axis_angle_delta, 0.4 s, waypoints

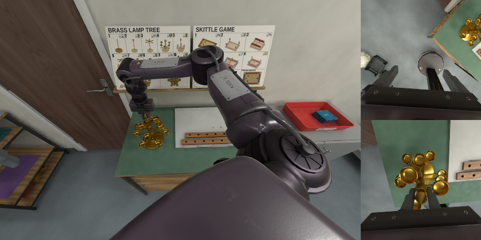R 582 -176 243, 0 0 -100, -60 -80 0, 29. L 416 233 502, 0 0 -100, 0 -100 0, 110. Base. Head -39 50. Camera 117 -47 755, 50 -40 -77, -62 -78 0

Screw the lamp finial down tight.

right position: -0.1 -0.1 0.1; rotation: -0.01 0.04 1.00 2.6; gripper: 4.4
left position: 0.0 -0.1 0.0; rotation: 0.76 -0.64 -0.09 0.1
base: 0.0 0.0 0.0
